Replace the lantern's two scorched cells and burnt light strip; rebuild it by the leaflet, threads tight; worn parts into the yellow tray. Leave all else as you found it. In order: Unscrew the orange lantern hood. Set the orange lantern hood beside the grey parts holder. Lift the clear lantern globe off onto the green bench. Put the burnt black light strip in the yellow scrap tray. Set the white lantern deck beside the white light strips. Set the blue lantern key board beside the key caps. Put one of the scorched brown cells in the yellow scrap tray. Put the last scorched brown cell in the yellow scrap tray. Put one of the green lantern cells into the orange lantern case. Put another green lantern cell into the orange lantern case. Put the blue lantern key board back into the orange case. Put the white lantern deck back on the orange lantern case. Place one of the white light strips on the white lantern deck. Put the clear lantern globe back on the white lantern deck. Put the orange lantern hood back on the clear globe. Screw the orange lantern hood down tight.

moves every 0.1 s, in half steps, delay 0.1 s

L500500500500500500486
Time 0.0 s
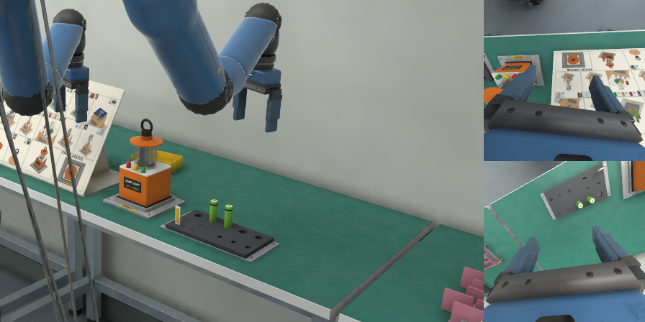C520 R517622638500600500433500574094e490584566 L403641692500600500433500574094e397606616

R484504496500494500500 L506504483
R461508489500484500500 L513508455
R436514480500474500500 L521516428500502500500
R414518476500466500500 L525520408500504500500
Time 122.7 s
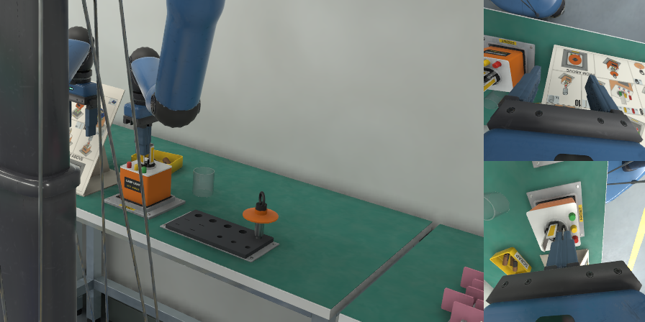C520 R450659681500600500443500418002e475603605 L407652696500600500418500557080e395611619

R502514498
hold
hold
R500508498
R500502498500500500510
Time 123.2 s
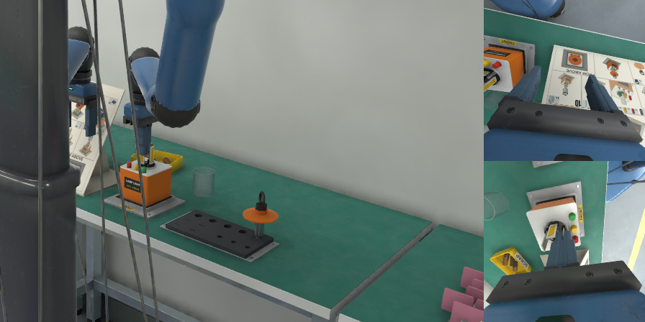C520 R450659681500600500443500418002e475604605 L407652696500600500418500557080e395611619

hold
R502500500
hold
R500498498
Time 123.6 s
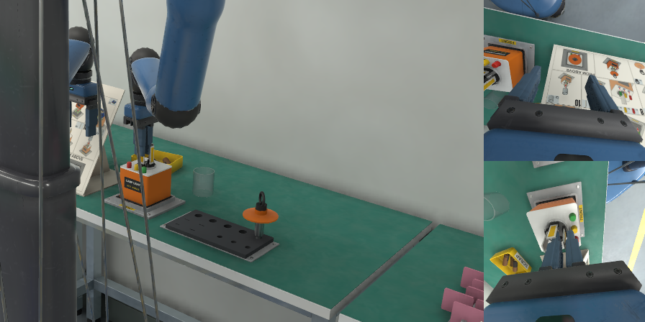C520 R450659681500600500443500418012e475604605 L407652697500600500418500557080e395611620

hold
hold
hold
R500474502
R502450500500498500500
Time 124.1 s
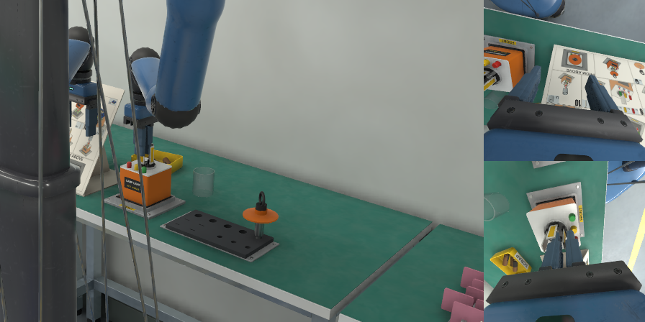C520 R450659681500600500443500418012e475604605 L407652697500600500418500557080e395611619

R515442494500492500500
R532450484498486500540
R553478474498474500540
R573506466500466500540 L506500499
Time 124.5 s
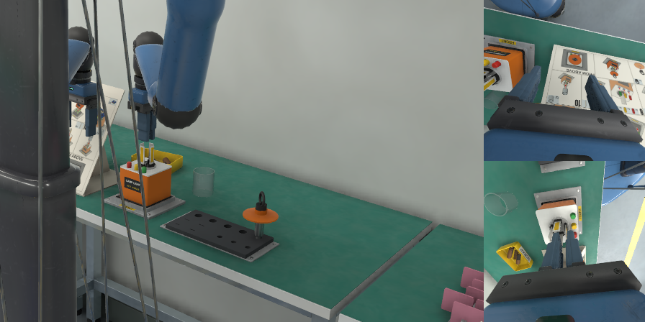C520 R452649680500600500447500415012e476604604 L407652697500600500418500557080e395611620

R585518460500460500540 L529498489
R588520454500456498540 L557496479
R589518450500456498540 L580494467
R587516446500458500540 L595494461
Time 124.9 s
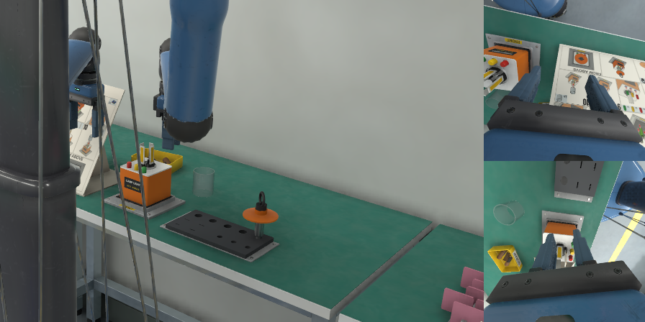C520 R469650672499600500471500404032e483608594 L411652695500600500418500557080e394611619

R585516446500458500540 L604494460
R583516446500456498540 L605494464
R585514446500456498536 L607498479
R585514446498456500500 L611502495
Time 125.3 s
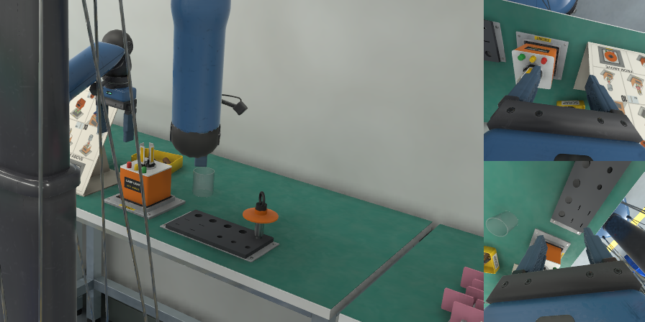C520 R490654659500600500508500400073e487611581 L435651686499600500418499557080e392611622

R585516446498456500500 L608506519
R585516446500456498500 L604510539
R585516448500458498500 L599516550
R583514448500458498500 L594522556
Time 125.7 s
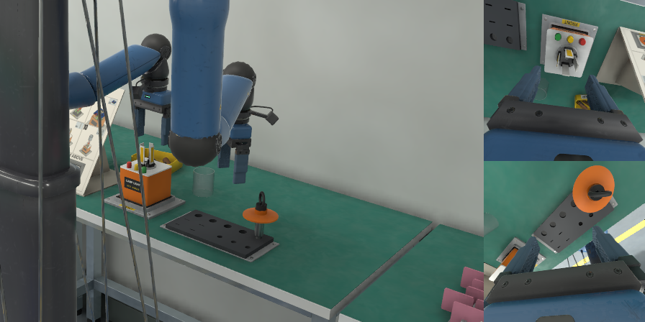C520 R506657648499600500536500407094e487612571 L455652688499600500418499557080e403611635

R570512456500464500500 L586538555
R552508468500474500500 L579556550
R528504483498486498500 L569572545
R509502495 L560580539
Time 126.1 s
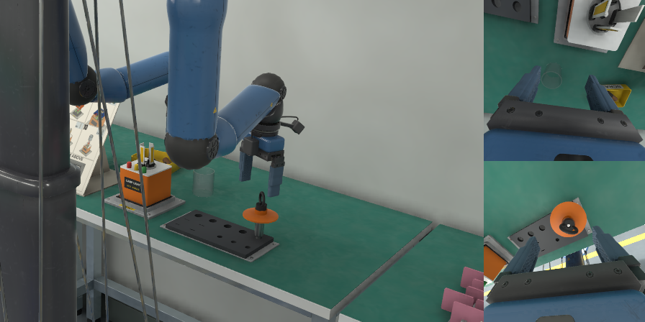C520 R524660637499600500563501422094e485612568 L478661700499600500418499557080e418607648

L547574532
L534556522
L517530512
hold
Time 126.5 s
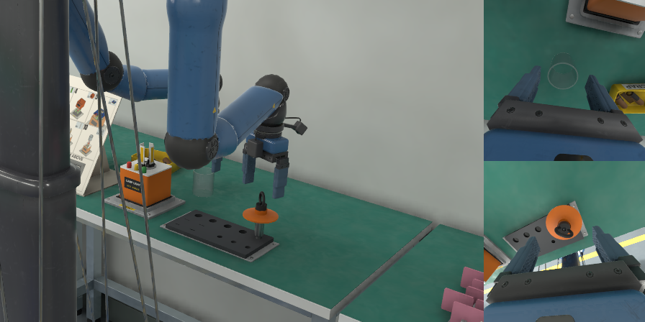C520 R525660637500600500564500423094e485612568 L488675706499600499418500557080e429601657

L498500500
hold
L498502500
L500518502
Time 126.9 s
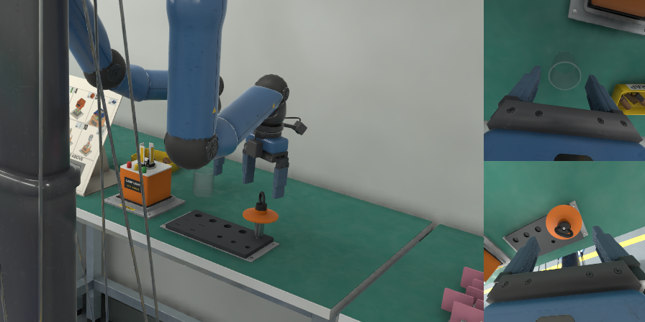C520 R525660636500600500564500423094e485612568 L489677707500600500418500557080e430600657

L500534504
L498542502
L498540500
L500524500
